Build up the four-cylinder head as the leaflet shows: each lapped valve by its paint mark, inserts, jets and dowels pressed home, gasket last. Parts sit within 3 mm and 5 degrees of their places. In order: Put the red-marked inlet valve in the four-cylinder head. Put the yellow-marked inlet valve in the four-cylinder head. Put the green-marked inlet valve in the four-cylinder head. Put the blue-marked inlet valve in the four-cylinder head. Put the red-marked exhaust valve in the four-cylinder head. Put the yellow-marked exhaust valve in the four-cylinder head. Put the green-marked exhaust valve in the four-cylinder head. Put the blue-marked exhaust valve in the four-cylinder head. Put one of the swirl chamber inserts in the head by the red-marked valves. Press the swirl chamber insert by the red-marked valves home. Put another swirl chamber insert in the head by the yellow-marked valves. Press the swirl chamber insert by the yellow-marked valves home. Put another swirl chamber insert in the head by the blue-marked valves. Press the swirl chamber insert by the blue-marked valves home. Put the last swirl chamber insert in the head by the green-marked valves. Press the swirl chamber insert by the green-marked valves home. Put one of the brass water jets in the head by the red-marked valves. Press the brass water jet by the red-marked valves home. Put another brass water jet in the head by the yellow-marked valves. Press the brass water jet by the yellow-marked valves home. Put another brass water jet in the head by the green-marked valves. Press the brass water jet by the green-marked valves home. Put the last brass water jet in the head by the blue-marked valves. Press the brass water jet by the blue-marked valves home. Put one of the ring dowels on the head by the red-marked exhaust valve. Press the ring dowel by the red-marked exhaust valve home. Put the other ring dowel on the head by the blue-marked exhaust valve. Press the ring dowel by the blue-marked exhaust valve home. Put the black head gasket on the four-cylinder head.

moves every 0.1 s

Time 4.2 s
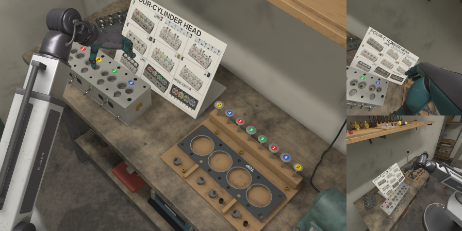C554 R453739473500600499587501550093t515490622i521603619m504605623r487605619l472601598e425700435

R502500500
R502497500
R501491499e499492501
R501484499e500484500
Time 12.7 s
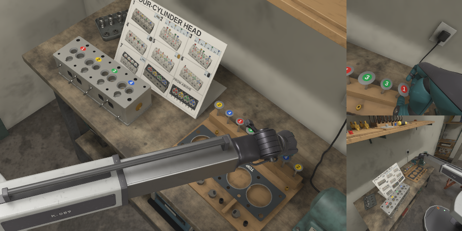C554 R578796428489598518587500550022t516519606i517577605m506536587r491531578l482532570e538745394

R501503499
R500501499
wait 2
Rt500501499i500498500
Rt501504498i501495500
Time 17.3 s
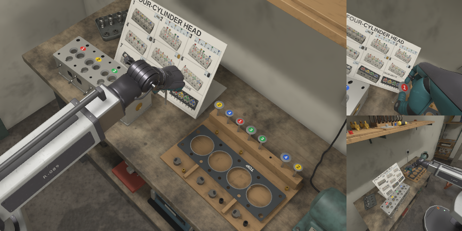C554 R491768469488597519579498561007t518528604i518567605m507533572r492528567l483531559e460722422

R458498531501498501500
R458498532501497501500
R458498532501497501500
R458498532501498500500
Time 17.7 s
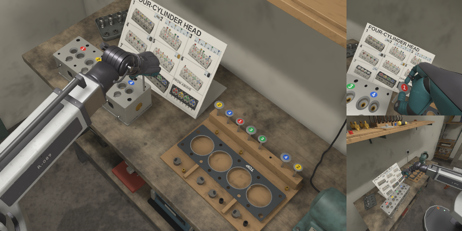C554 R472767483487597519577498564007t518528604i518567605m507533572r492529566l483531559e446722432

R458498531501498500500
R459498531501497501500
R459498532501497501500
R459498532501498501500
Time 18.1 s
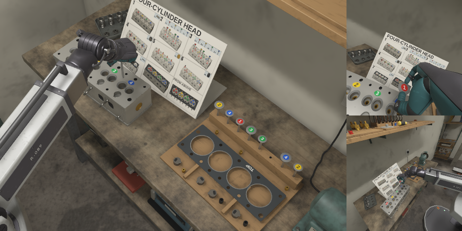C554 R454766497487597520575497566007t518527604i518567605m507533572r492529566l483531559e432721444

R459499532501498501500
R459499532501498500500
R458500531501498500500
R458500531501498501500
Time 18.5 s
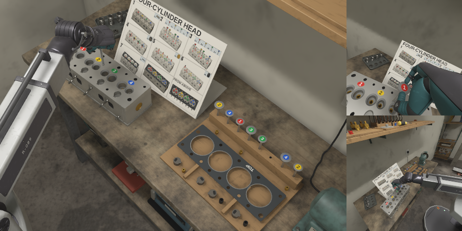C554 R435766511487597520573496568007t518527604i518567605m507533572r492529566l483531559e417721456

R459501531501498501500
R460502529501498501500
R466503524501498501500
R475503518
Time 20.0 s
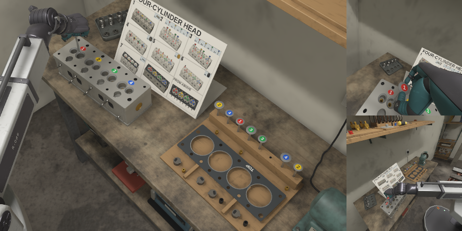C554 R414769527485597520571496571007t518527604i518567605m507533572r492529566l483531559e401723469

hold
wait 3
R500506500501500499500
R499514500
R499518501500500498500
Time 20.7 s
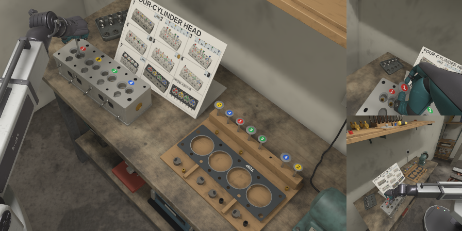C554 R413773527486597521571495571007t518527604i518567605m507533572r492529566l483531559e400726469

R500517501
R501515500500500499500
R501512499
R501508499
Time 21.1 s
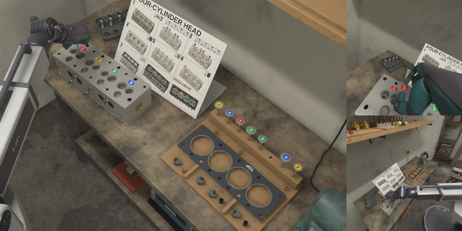C554 R413779527488597521571494571007t518527604i518567605m507533572r492529566l483531559e399731469

R502505500
R502502500
hold
hold
R501508499
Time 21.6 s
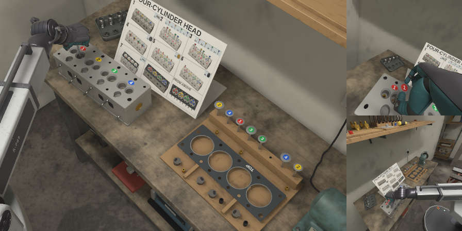C554 R413780527488597521571494571007t518527604i518567605m507533572r492529566l483531559e399733470

R502517499
R502522500
R501525500
R501523499
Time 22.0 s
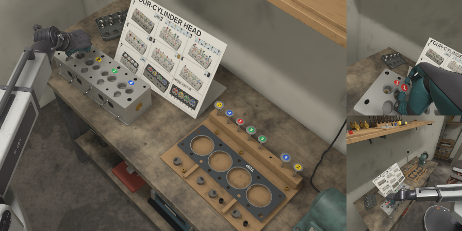C554 R413787527488597521571494571007t518527604i518567605m507533572r492529566l483531559e399740470

R502520499
R502513499
R501507499
R501502499
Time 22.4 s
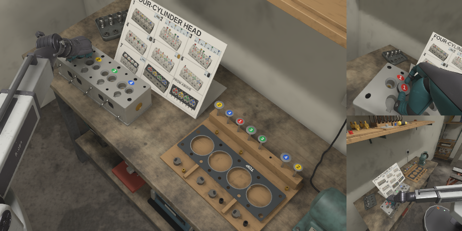C554 R413795527488597521571494571007t518527604i518567605m507533572r492529566l483531559e399745470

hold
Rt498502499r499500498
hold
Rt499502500i500496498
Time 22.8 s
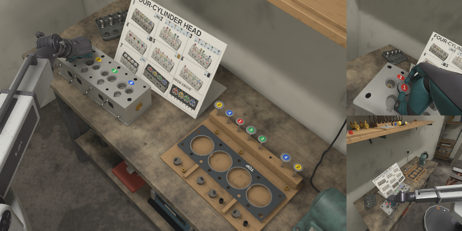C554 R413795527488597521571494571007t518528604i518567605m507533572r492529566l483531559e399746470

R501500499t500501500i500498499r500500499
Rt501500500i500501500r501500500
Rt500499500
Rt500498500i500501500
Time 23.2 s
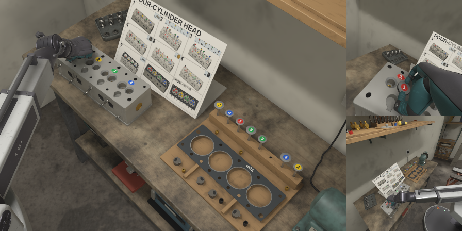C554 R413795527488597521571494571008t518527604i518568605m507533572r493529567l483531559e399746470

R502498500t500498500i500501500
R502497500t500496500i500503500
R504493499t499494501i499507500m500501504r499500503l500500502
R509489496t499494502i499507500m500502508l500499505
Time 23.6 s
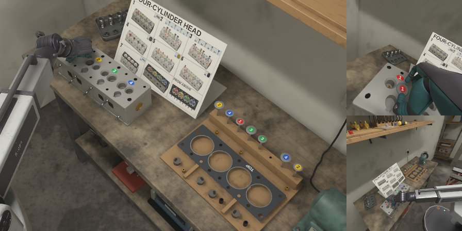C554 R413794527488597521571494571014t518523604i518572605m507533573r493529567l483531559e400745469

R522489490t499496501i499505500m500502509r499500503l499501508
R535492484t499498501m500502508r499500503l499501506
R544493480499500500500m500502507r499501503
R549494478t499500500r500501503l500501502
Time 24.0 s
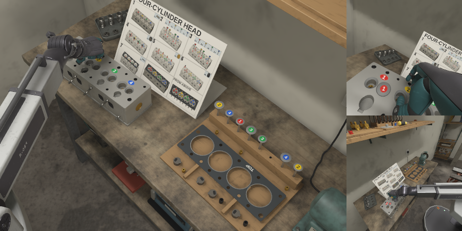C554 R426790521488597520571494571022t517519606i517576605m507535584r492529573l482531566e410741464

R551496477499500501500r500501503l500501502
R552497477r500501503l500501502
R552498477r500501503l500501502
R552498477499501500500l501500504
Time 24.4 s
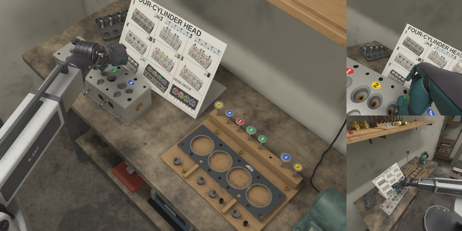C554 R448789511487597519570495571022t516519606i517576605m507536586r492531576l482532568e429740456

R552499477
R552499477499500500500l500500501
R551499476499500500500l500500501
R551499476
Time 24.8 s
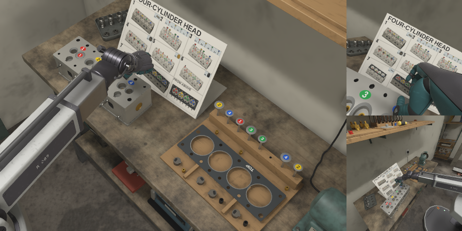C554 R470788501486597518571497571022t516519606i517576605m507536586r492531578l482532570e447739448

R552499476499500500500
R552500477
R551500477499500500500
R551500477499501500500
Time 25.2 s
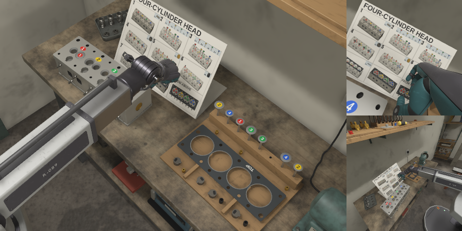C554 R492788491486597517570498571022t516519606i517576605m507536586r492531578l482532571e466739441

R552500477499501500500
R551501476
R551501476499500500500
R551502476
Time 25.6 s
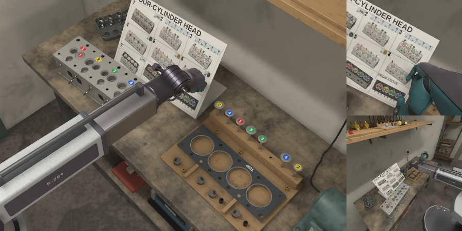C554 R513789481485598516571499571022t516519606i517576605m507536586r492531578l482532571e485739434

R552503477499500500500
R549504478
R541505481
R532505485
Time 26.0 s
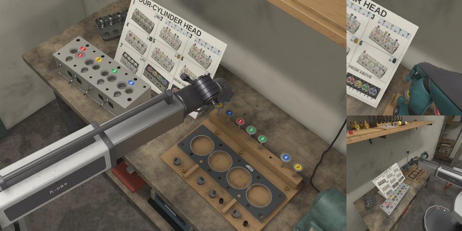C554 R533790472485598515570500571022t516519606i517576605m507536586r492531578l482532571e504740428

R520505491499501499500
R509505495
R503503498
R501501499500500500500
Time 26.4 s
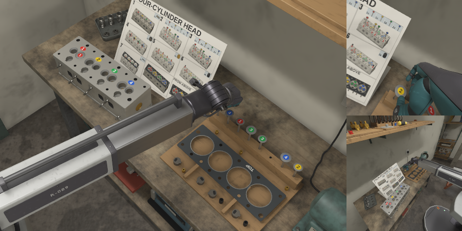C554 R539792470485598515571500571022t516519606i517576605m507536586r492531578l482532571e508742426

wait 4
R500500500
hold
R500500500
hold
hold
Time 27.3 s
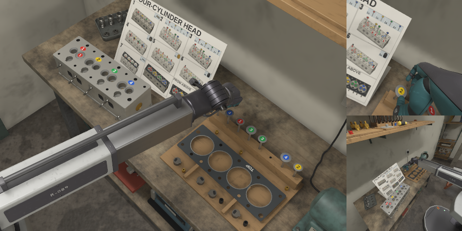C554 R539792470485598515571500571022t516519606i517576605m507536586r492531578l482532571e508742426

hold
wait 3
R500506499
R499512499
R499511500
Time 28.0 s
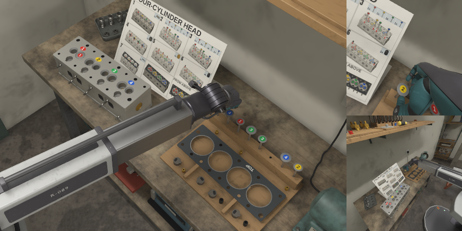C554 R538796470485598515571500571022t516519606i517576605m507536586r492531578l482532571e508744426

R500507500
hold
hold
hold
Rt501503498i500497500
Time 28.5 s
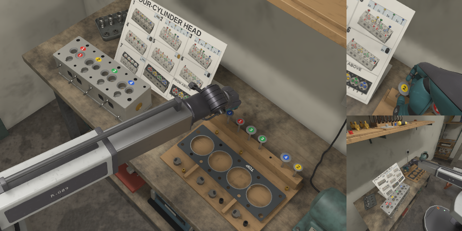C554 R538797470485598515571500571022t516519606i517576605m507536586r492531578l482532571e508745426

Rt501504498i500495500
Rt501504499i500495500
Rt500505499i500495500
Ri500495500
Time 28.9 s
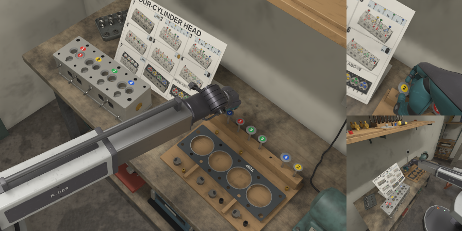C554 R538797470485598515571500571014t517525604i517571605m507536586r492531578l482532571e508745426

Rt500503500i500495500
Rt500499500i500499499
Rt500502499i501497498m500499497r500499497l501500498
Ri501497498m500498496r500499496l502499496
Rt500504499i500496499m500498496r500499496
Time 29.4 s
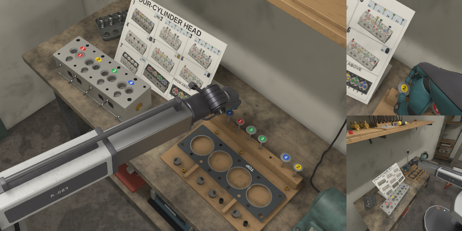C554 R538797470485598515571500571012t517525604i518569604m507535584r492531576l482532569e508745426

Ri500496499m500498496r500499496l502499496
Rm500498496r500499496l501499496
Rt501504499i501496499m500499496r500499496l501499496
R500497499m500499496r500499496l501500497
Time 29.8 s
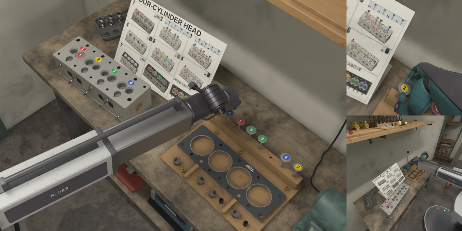C554 R538796470485598515571500571009t517526604i518567604m507533579r492529572l483530563e508745426

R500490499m500499496r500499496l501500498
R501483500
R501480500i500496499m500500497r500500496l500501498
R500479499
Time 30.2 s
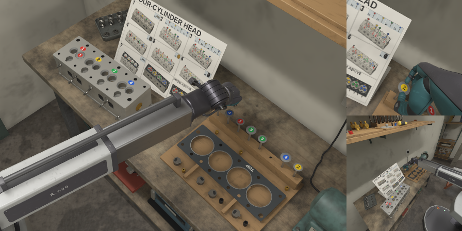C554 R538791470485598515571500571008t518527604i518567604m507532575r492529569l483530561e507740426

R500479499
R496481501t499503498m500500498r499500497
R488484505
R476485510
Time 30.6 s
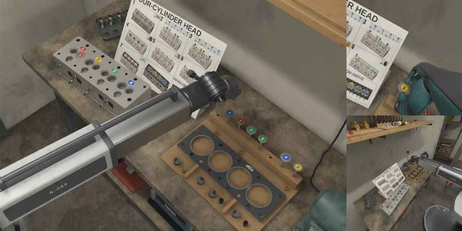C554 R536783471485598515571500571008t518527604i518567605m507532573r492529567l483531559e505733427

R465485515
R457486518501500500500
R453488520
R452489520501500501500
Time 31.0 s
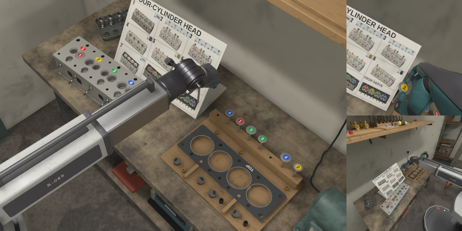C554 R518777478486598515571499570008t517527604i518567605m507532572r492529566l483531559e489729432

R453490520
R453491520501499501500
R453492520501499500500
R453492520501500500500
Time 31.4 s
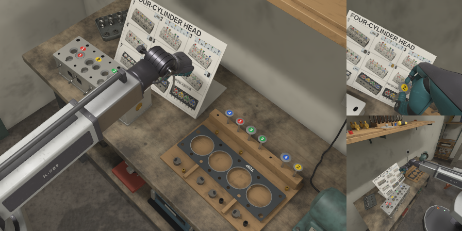C554 R497773487486598516571499571008t517527604i518567605m507532572r492529566l483531559e470726438

R453492520502500501500
R453493520
R453494520
R452495520501500500500
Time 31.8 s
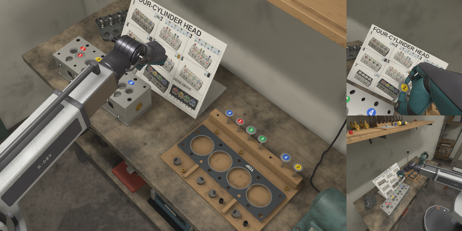C554 R476770496486597518571498570008t517527604i518568605m507532572r492529566l483531559e452724445

R452495520
R452496520
R453496521501499501500
R453497521
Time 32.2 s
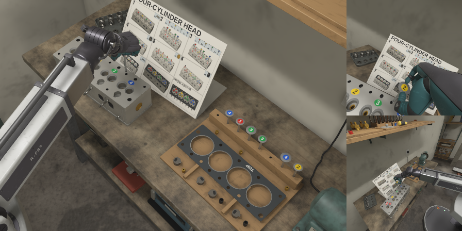C554 R455768506486597519571497570007t517527604i518568605m507532572r492529566l483531559e434723451

R452498520501500501500
R452500520501500500500
R453501520501500500500t499502499i501495497r500501498
R459502518
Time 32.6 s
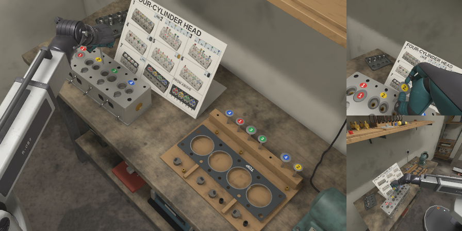C554 R434768515486597520571496570007t517527604i518567605m507532572r492529566l483531559e417723458

R468504514501499501500
R479505510
R489505505
R496503501
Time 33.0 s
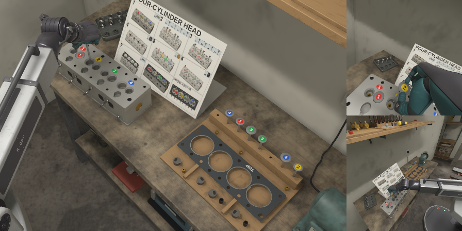C554 R423770519486597520571495571008t517527604i518567605m507532572r492529566l483531559e409725462

R500501500
hold
hold
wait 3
R502500499
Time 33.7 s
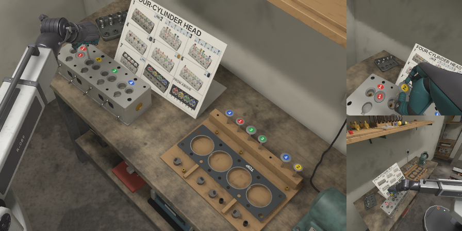C554 R423771519486597520570496571008t517527604i518567605m507532572r492529566l483531559e408725462

hold
hold
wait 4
R501507499
R500515499499500500500
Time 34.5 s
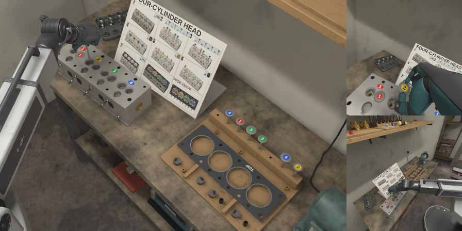C554 R423772519486597520570496571008t517527604i518567605m507532572r492529566l483531559e408726462

R500518500
R500515500
R501511499
R502507499
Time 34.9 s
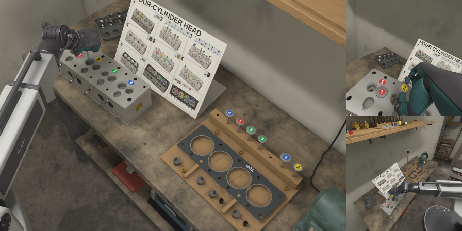C554 R422779519486597519570496571008t517527604i518567605m507532572r492529566l483531559e408731462

hold
hold
hold
R501508500
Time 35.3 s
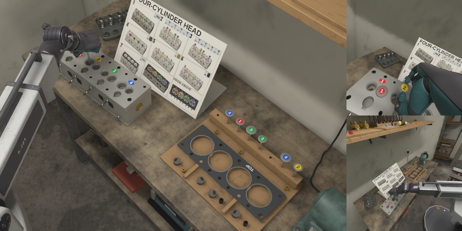C554 R423780519486597519570496571008t517527604i518567605m507532572r492529566l483531559e408732462

R501517500
R501523499
R502525499
R502524499
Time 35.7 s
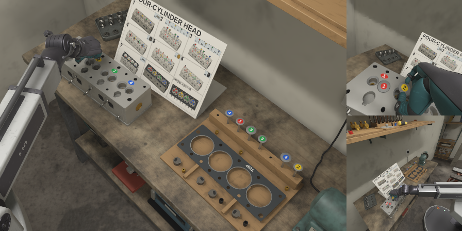C554 R423787519486597519570496571008t517527604i518567605m507532572r492529566l483531559e408740462

R501519500
R501513500
R502507499
R502502499
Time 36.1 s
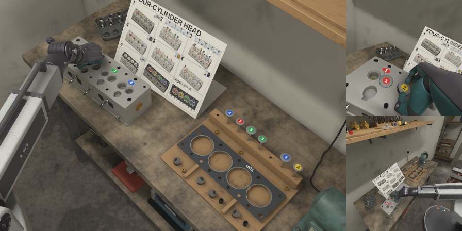C554 R423795519486597520570496571008t517527604i518567605m507532572r492529566l483531559e408745462

hold
hold
R502501500t500501500i501497499r500500499
Rt500501500i500501500r500500499l500500499
Rt500499500r499500500l499500500
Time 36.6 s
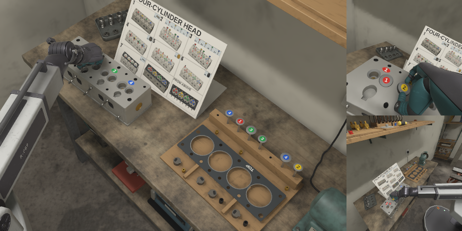C554 R423795519486597519570496571008t517527604i518568605m507532572r492529566l482531558e408745462

R501499499r499500500l500500501
R501498499t500498500i500501500r500500501l501500501
R502497499t499497500i499503500m500500502r500500502l501500502
R504493499t499495501i499506500m500502508r500500505l501500505
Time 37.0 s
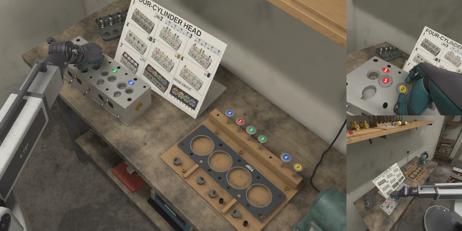C554 R423794519486597520570496571012t517524604i517570605m507532573r492529567l482531560e408745462

R508490496t499494501i499507500m500502510r500500506l500500504
R520490489m500503509r500500506l500500506
R532492483m499502507r500500504l500500505
R542493479r499502505l500502507
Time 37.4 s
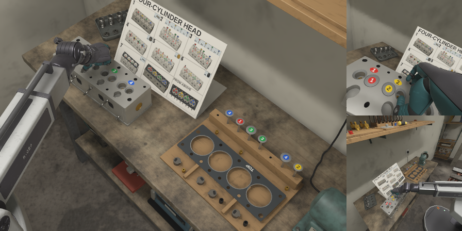C554 R432791514485597520570496571021t516520605i517576605m506535585r492529575l482531566e414742458

R548494476r500501502
R550496474499501500500m500501501r500501502l500501502
R550497474m500501501l500501502
R549498474
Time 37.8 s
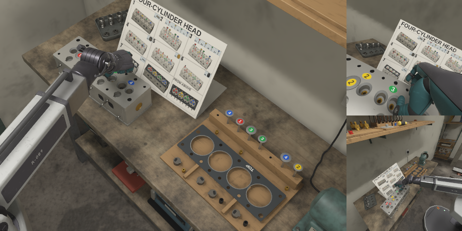C554 R453789503485597519571497571022t516520606i517576605m506536586r492531578l482532570e431740450

R550498474499500499500
R549498474
R549499474
R549499474499500500500
